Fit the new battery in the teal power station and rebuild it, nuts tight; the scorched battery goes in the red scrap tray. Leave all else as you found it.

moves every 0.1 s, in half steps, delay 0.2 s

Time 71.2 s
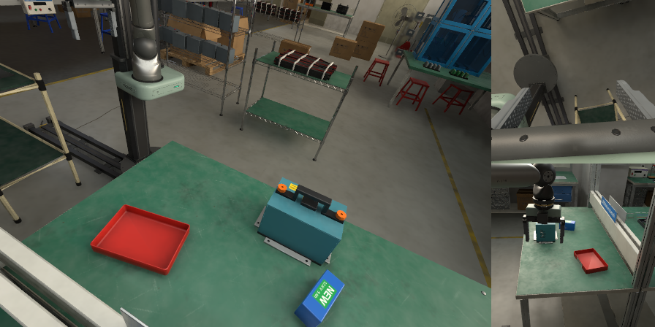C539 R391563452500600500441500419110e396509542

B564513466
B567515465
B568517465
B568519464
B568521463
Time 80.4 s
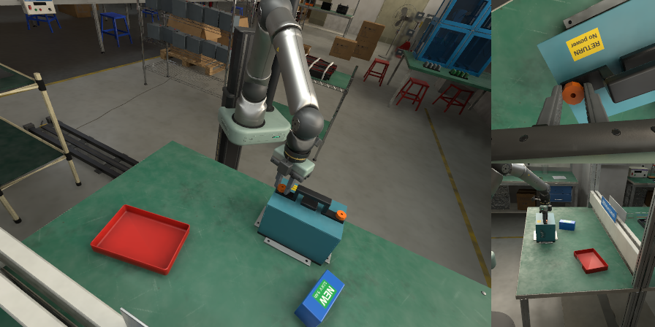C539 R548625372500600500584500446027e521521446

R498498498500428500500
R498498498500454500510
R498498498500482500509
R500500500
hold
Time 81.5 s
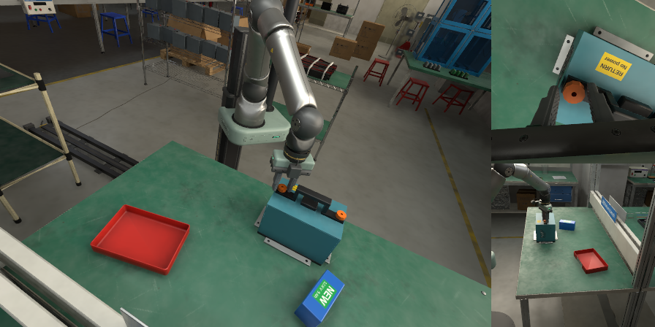C539 R547624372500600500600500499036e517522445

R500500500500606500500
R500500500500608500500
R502500500500608500500
R500500500500608500500
R500500500500608500500
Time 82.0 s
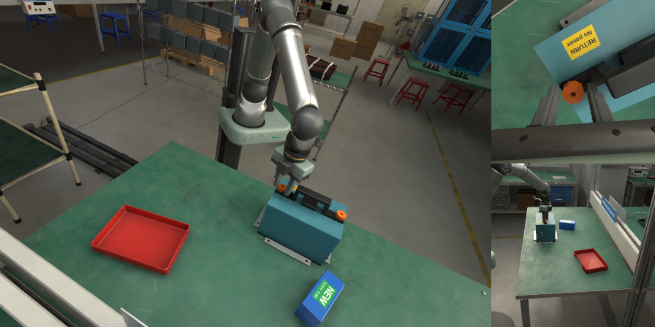C539 R548624372500600500547500412036e525520447

R500500500500608500500
R500500500500608500500
R500500500500608500500
R500500500500608500500
R500500500500608500500
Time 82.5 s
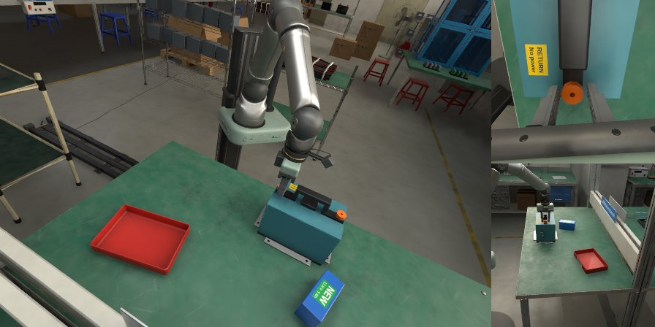C539 R548624372500600500447500415036e532520449

R500500500500608500500
R500500500500608500500
R500500500500606500500
R500500500500608500500
R500500500500608500500
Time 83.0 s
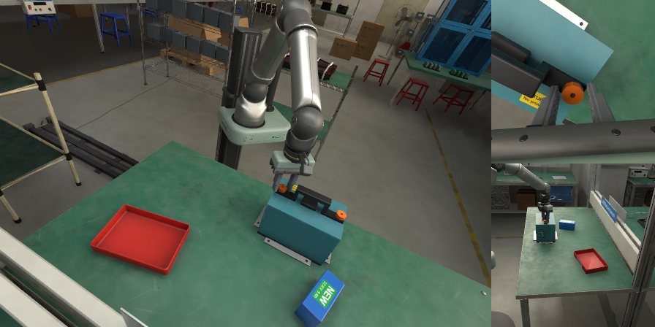C539 R548624372500600500400500503036e539520450

R500500500500608500500
R500500500500608500500
R500500500500608500500
R500500500500608500500
R500500500500608500500
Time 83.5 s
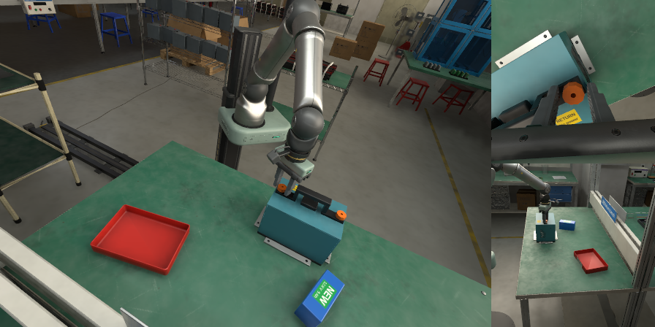C539 R548624372500600500453500588036e546521451

R500500500500608500500
R500500500500608500500
R500500500500608500500
R500500500500608500500
R500502500500608500500
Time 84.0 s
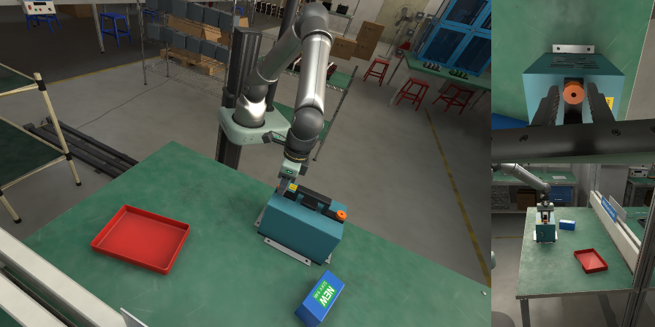C539 R548624372500600500553500585036e554523451

R500500500500604500500
R500500500500584500500
R500500500500556502464
R500500502500508502500
R502500500500462500500
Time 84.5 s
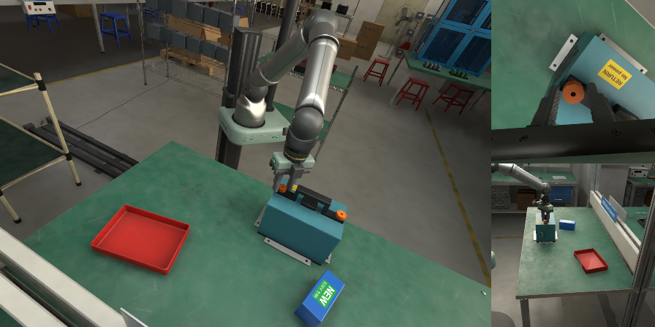C539 R548624372500600500598500520036e561525452

R500500500500424500500
R500500500500400500500
R500500500500394500500
R500500500500392500500
R498500500500392500500
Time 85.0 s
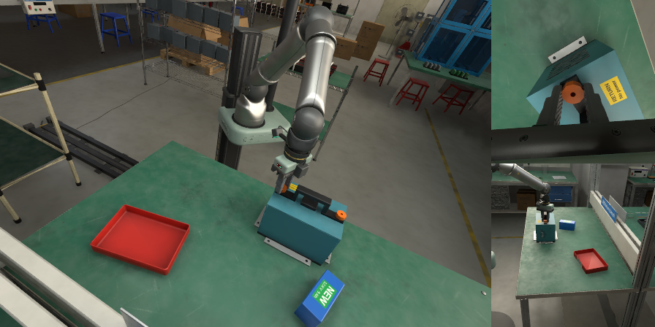C539 R548624372500600500564500577027e555523452

R498500500500392500500
R498500500500392500500
R498500500500392500500
R498500500500392500500
R498500500500392500500
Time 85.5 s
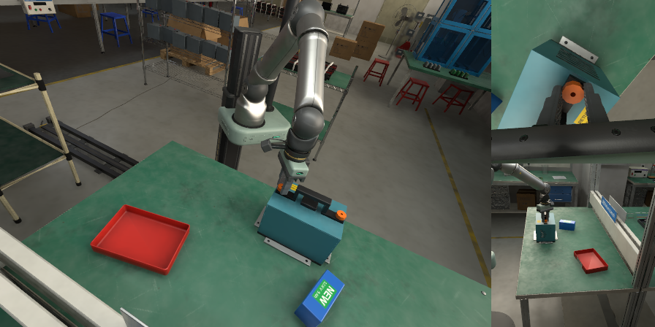C539 R548624372500600500475500597027e549521451

R498500500500392500500
R498500498500392500500
R498500498500392500500
R498500498500392500500
R498500498500392500500
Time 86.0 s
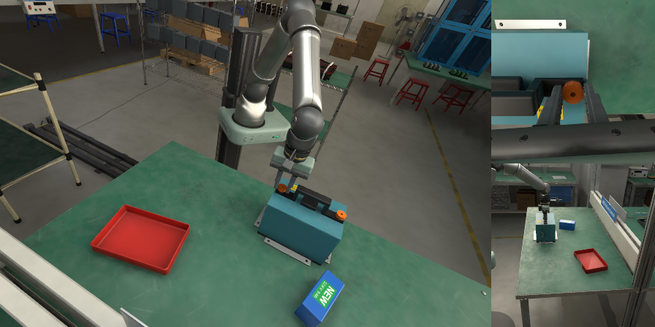C539 R548624372500600500401500516027e540520450

R500500498500392500500
R500500498500392500500
R500500498500392500500
R500500498500392500500
R500500498500392500500
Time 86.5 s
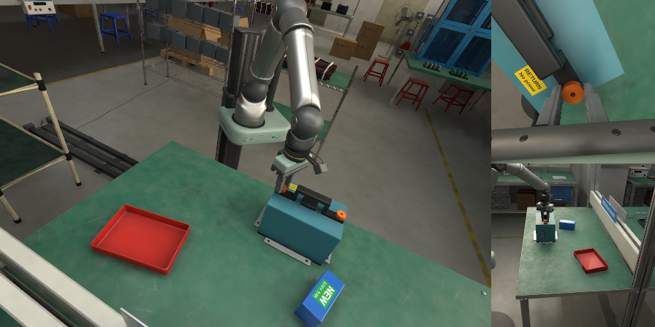C539 R548624372500600500437500423027e532520449

R500500498500392500500
R500500498500392500500
R500500500500392500500
R500500500500392500500
R500500500500392500500
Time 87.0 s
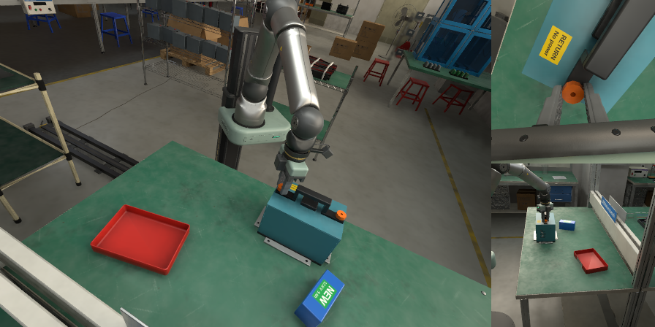C539 R548624372500600500535500406027e526520447

R500500500500392500500
R500500500500392500500
R500498500500396500500
R500498500500416500500
R500498500500440500510
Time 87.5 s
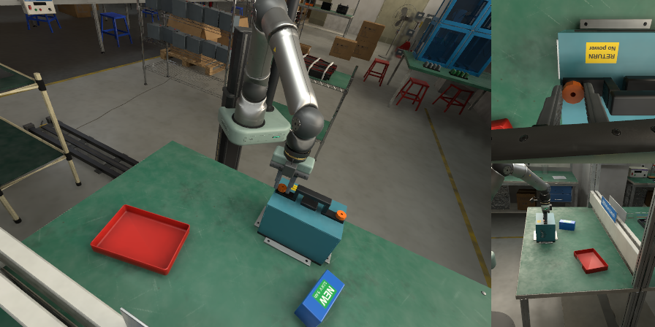C539 R548624372500600500598500483027e518522446

R500498500500468500500
R500500500500490500500
R500502500
hold
hold
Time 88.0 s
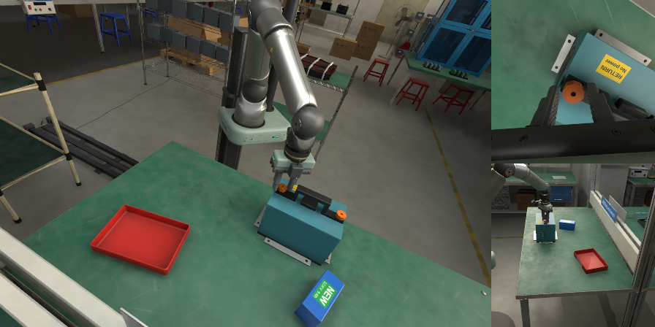C539 R548624372500600500599500512037e516522445

R500500500500524500500
R500500500500550500500
R500500500500576500500
R500500500500598500500
R500498500500606500500
R500500500500608500500
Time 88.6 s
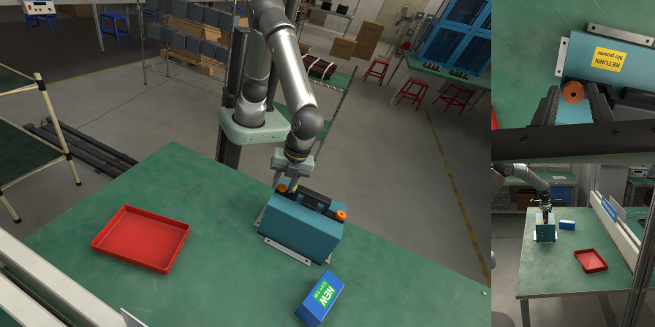C539 R548624372500600500594500466037e520521446

R500500500500608500500
R500500500500608500500
R500500500500608500500
R500500500500608500500
R500500500500608500500
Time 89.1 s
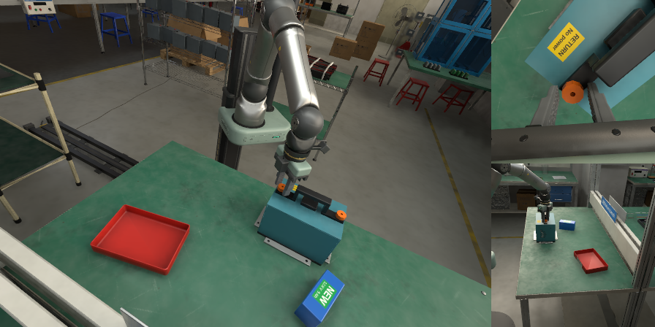C539 R548624372500600500518500402037e527520448

R500500500500608500500
R500500500500608500500
R502500502500608500500
R500500502502608500500
R500500500502608500500
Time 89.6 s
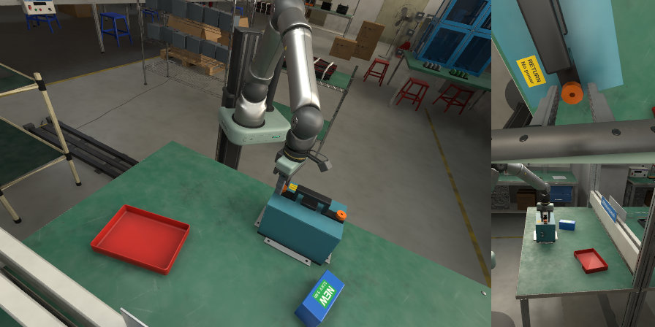C539 R548624372500600500424500435037e535519449

R500500498500608500500
R500500500500608500500
R500502500500608500500
R500502500500608500500
R500500500500608500500
